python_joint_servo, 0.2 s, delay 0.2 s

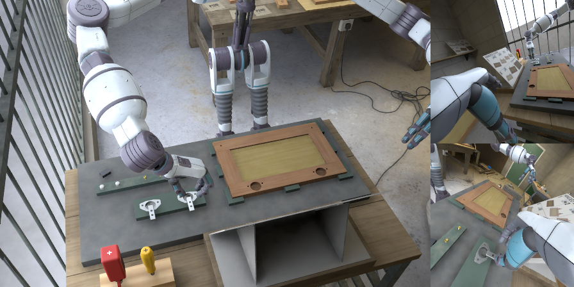R joints 104 58 -115 75 138 -64 -89, 692 -404 125, 0 0 -100, 3 100 0, 28, tips 21 33 153, 30 82 154, 6 83 155. L joints 52 53 -33 83 111 -68 -43, 712 317 190, -4 -42 -90, -55 76 -33, 119, tips 21 14 152, 30 -130 154, 6 -130 154. Torso joints 554. Base. Camera 1407 -522 1078, -67 18 -72, 26 96 0
right.servo_j([1.821, 1.010, -2.002, 1.317, 2.400, -1.114, -1.549])
right.gripper.move(0.028)
right.move_thumb(0.021, 0.033, 0.153)
right.move_index(0.030, 0.082, 0.154)
right.move_middle(0.006, 0.083, 0.155)
left.servo_j([0.916, 0.927, -0.582, 1.450, 1.939, -1.184, -0.756])
left.gripper.move(0.119)
left.move_thumb(0.021, 0.014, 0.152)
left.move_index(0.030, -0.130, 0.154)
left.move_middle(0.006, -0.130, 0.154)
torso.move(0.554)
base.move(0.000, 0.000, 0.000)

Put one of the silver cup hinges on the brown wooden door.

right.servo_j([1.785, 0.993, -1.987, 1.288, 2.403, -1.118, -1.584])
right.gripper.move(0.029)
right.move_thumb(0.022, 0.034, 0.153)
right.move_index(0.030, 0.082, 0.155)
right.move_middle(0.005, 0.083, 0.154)
left.servo_j([0.917, 0.928, -0.583, 1.453, 1.937, -1.183, -0.752])
left.move_thumb(0.021, 0.013, 0.152)
